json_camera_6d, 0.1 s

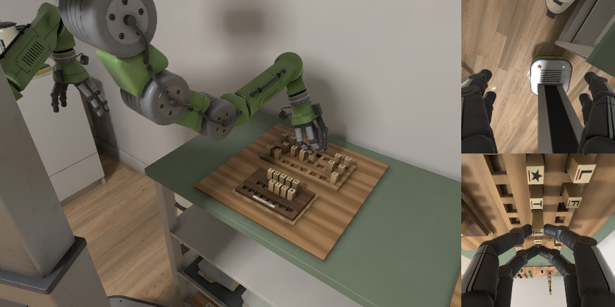R 264 -17 1013, 39 88 26, 63 -46 63, 12, tips 19 -14 146, 18 14 146, -18 6 146, -18 -6 146. L -453 -137 1013, 1 81 58, 97 13 -20, 126, tips 18 74 147, 18 -74 147, -18 -74 147, -18 74 147. Base. Camera 665, -2 -81 -58
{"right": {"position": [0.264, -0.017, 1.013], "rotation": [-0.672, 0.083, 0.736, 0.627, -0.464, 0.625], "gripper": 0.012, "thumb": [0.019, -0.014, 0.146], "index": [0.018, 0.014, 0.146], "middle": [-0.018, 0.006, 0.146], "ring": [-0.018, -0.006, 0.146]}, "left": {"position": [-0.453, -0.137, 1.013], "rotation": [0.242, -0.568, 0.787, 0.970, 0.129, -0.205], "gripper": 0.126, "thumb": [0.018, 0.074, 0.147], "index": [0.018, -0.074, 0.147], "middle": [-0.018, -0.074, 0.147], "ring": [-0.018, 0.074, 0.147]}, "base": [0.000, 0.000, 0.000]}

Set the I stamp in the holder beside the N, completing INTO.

{"right": {"position": [0.255, -0.037, 0.993], "rotation": [-0.671, 0.083, 0.736, 0.628, -0.463, 0.625], "gripper": 0.000, "thumb": [0.019, -0.008, 0.144], "index": [0.018, 0.007, 0.144], "middle": [-0.018, -0.001, 0.143], "ring": [-0.018, 0.001, 0.143]}, "left": {"position": [-0.453, -0.137, 1.013], "rotation": [0.242, -0.569, 0.786, 0.970, 0.128, -0.205], "gripper": 0.126, "thumb": [0.018, 0.074, 0.147], "index": [0.018, -0.074, 0.147], "middle": [-0.018, -0.074, 0.147], "ring": [-0.018, 0.074, 0.147]}, "base": [0.000, 0.000, 0.000]}
